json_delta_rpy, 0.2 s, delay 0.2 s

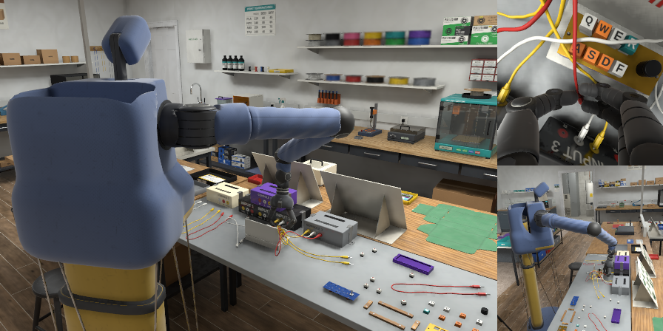R 630 -440 31, -20 2 -98, 8 100 1, 2, tips 0 -15 159, 15 7 160, -15 13 160. Base. Camera -1071 -642 890, 93 19 -30, 20 -98 -1

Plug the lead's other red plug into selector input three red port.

{"arm": {"position": {"x": -0.2, "y": 0.5, "z": 8.4}, "grip": 0.00, "thumb": {"thumb_x": 0.0, "thumb_y": 1.2, "thumb_z": -0.3}, "index": {"index_x": 0.0, "index_y": -1.2, "index_z": -0.5}}}
